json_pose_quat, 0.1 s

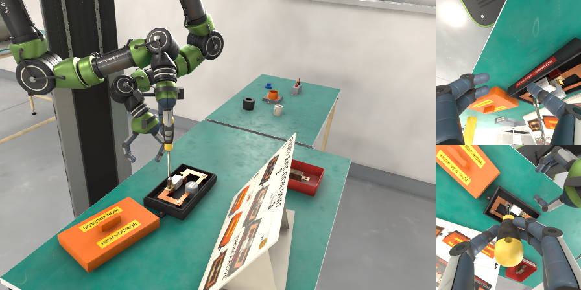R 341 128 229, 0 1 -100, -96 29 0, 22, tips 0 -21 145, 12 16 146, -12 20 145. L 226 96 80, 37 -17 -91, 42 91 0, 59, tips 0 39 137, 12 -38 138, -12 -37 138. Base. Camera 1154 -188 685, -75 44 -49, 48 87 6
{"right": {"position": [0.341, 0.128, 0.229], "rotation": [0.004, -0.596, 0.803, 0.006], "gripper": 0.022, "thumb": [0.000, -0.021, 0.145], "index": [0.012, 0.016, 0.146], "middle": [-0.012, 0.020, 0.145]}, "left": {"position": [0.226, 0.096, 0.080], "rotation": [0.203, 0.208, 0.956, -0.046], "gripper": 0.059, "thumb": [0.000, 0.039, 0.137], "index": [0.012, -0.038, 0.138], "middle": [-0.012, -0.037, 0.138]}, "base": [0.000, 0.000, 0.000]}

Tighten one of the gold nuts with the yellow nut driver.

{"right": {"position": [0.343, 0.127, 0.230], "rotation": [0.004, -0.825, 0.565, 0.006], "gripper": 0.007, "thumb": [0.000, 0.006, 0.133], "index": [0.012, -0.006, 0.136], "middle": [-0.012, -0.003, 0.136]}, "left": {"position": [0.225, 0.095, 0.080], "middle": [-0.012, -0.038, 0.138]}}
